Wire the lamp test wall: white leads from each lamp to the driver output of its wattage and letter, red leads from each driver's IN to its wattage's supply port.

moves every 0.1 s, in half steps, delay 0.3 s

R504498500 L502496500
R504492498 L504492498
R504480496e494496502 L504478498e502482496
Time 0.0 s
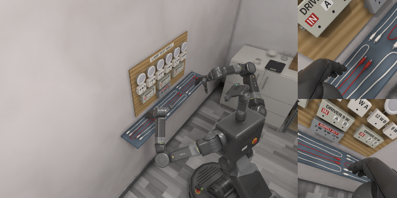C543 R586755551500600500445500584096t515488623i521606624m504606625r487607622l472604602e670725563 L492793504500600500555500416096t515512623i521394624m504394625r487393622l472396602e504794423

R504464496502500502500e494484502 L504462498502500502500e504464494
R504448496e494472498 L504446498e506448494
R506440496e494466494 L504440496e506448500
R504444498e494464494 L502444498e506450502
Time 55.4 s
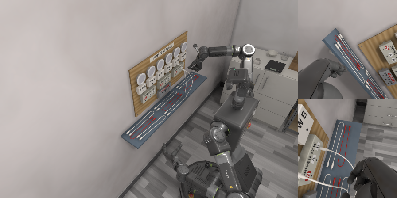C543 R568743596432574499560556557009t518530606i517565608m507544574r490540566l479539560e660693571 L519786440531506595590468472096t515512623i521394624m504394625r487393622l472396602e589768342

B500561499
B500556499
B500549500
B500540500
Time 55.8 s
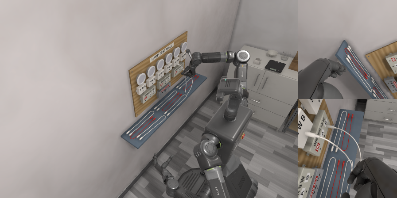C543 R551743576432574499560556557009t518530606i517565608m506544574r490540566l479539560e645694551 L503786421532506595590468472096t515512623i521394624m504394625r487393622l472396602e573767323

B501529500
B501517500
hold
hold
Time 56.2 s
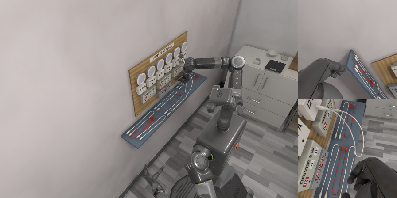C543 R538742559433574500560556557009t518530606i517565608m506544574r490540566l479539560e632694535 L489786404532506595590468472096t515512623i521394624m504394625r487393622l472396602e559767307

hold
hold
hold
hold
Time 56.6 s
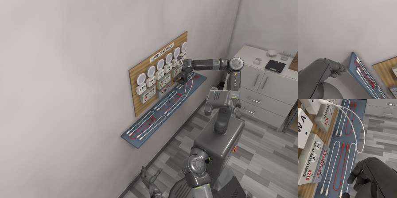C543 R535743557432574499560556557009t518530606i517565608m507544574r490540566l479539560e629694532 L487786402532506595590468472096t515512623i521394624m504394625r487393622l472396602e556767304

hold
hold
hold
R500514498502490500500t499495501i499505500
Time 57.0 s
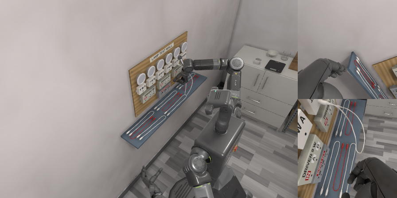C543 R536743557432574499560556557009t518530606i517565608m506544574r490540566l479539560e629694532 L487786402532506595590468472096t515512623i521394624m504394625r487393622l472396602e556767304

R500530494506478500500t499490501i499510500
R501550488510464498500t498487502i498515502
R501564486514454499500t497485510i498516511
R503574482516446499500t498485515i499515515
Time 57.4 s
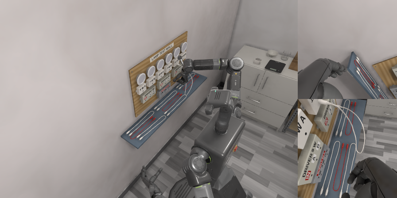C543 R535743557432574499559556558011t518529606i517566608m506544574r490540566l479539560e629694532 L487786402532506595590468472096t515512623i521394624m504394625r487393622l472396602e556767304

R503576482518444499500t499488513
R503576482518444501500
R501576482516444501500
R501578482516444499500
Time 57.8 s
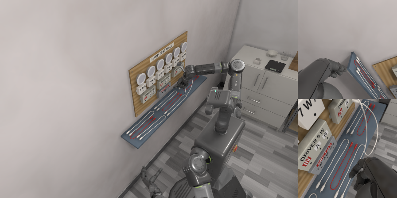C543 R536755553435575486540549577039t515511617i515586619m506544574r490540566l479539560e634701535 L487786402532506595590468472096t515512623i521394624m504394625r487393622l472396602e556767304

R501576482518444499500
R501576482518444499500e516546509
R501576480516444499500e514538507
R501576482516444499500e506530506
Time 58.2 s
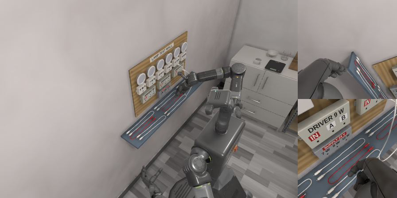C543 R537770549444577471508540591047t515504623i515589624m506544574r490540566l479539560e639710537 L487786402532506595590468472096t515512623i521394624m504394625r487393622l472396602e556767304

R499578482518444499500
R495574486518444501500
R488572489516444501500e463496512
R478564499516446499500e439480515
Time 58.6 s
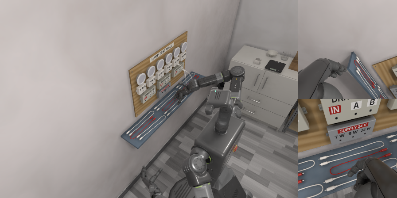C543 R538785545457582462473529592048t515504623i515589624m506544574r490540566l479539560e641717538 L487786402532506595590468472096t515512623i521394624m504394625r487393622l472396602e556768304

R472558507516448499500e423474515
R467544513514458499500
R471530513510468500500
R482512509506482500500
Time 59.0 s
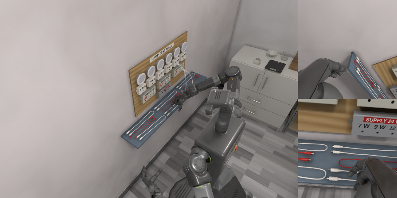C543 R537799542473587458441519578048t515504623i515589624m506544574r490540566l479539560e634717540 L487786402532506595590468472096t515512623i521394624m504394625r487393622l472396602e556767304

hold
hold
hold
hold
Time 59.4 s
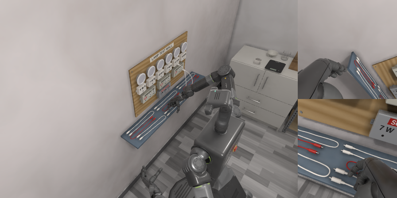C543 R532806544483590459424515563048t515504623i515589624m506544574r490540566l479539560e623715542 L487786402532506595590468472096t515512623i521394624m504394625r487393622l472396602e556767304

R488512489
R481524479
R477532473
R479530477e472516507
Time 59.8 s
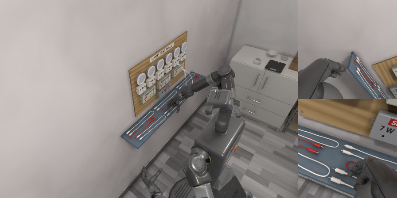C543 R532806544483590459424514563048t515504623i515589624m506544574r490540566l479539560e623715542 L487786402532506595590468472096t515512623i521394624m504394625r487393622l472396602e556767304

R487530487500500502500e482518505
R494528498e488518505
R492520508e478504501
R485510511e468490499
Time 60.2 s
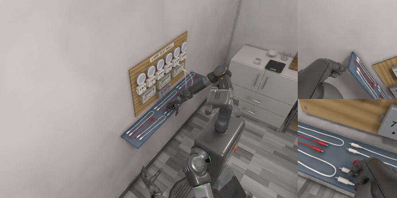C543 R529811540483590459424514563048t515504623i515589624m506544574r490540566l479539560e616716543 L487786402532506595590468472096t515512623i521394624m504394625r487393622l472396602e556767304

R479510517e454484496
R479508517i499506500
R485510513502500500500i498508500e480498499
R496512506506500504500i498510500e510518504
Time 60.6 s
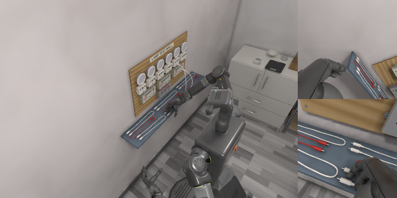C543 R527814540481590460424513563045t515504623i516584624m506544574r490540566l479539560e613717543 L487786402532506595590468472096t515512623i521394624m504394625r487393622l472396602e556768304

R504514502508500506500i498511500e526526507
R504512502508500506500i498513500e518520505
R502512504504502504500i498514500e510510502
Ri498512499
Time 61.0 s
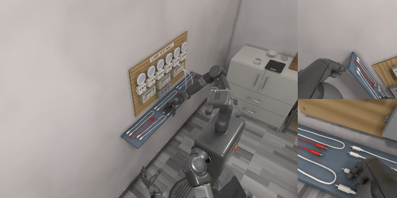C543 R524814542480590461423510563044t515504623i516582623m506544574r490540566l479539560e609716543 L487786402532506595590468472096t515512623i521394624m504394625r487393622l472396602e556767304

Ri498511499
hold
Ri498507499
Ri498506499
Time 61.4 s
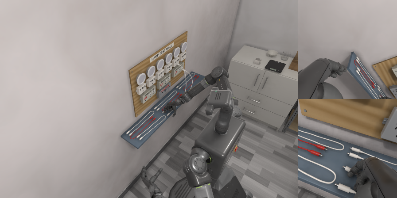C543 R524815542475590465423504564048t515504623i515590624m506544574r490540566l479539560e612719544 L487786402532506595590468472096t515512623i521394624m504394625r487393622l472396602e556767304

Ri498505499
Ri498503499
R498512504t500504495i499493491e484498499
R494518504t501509488i501486484e474494499
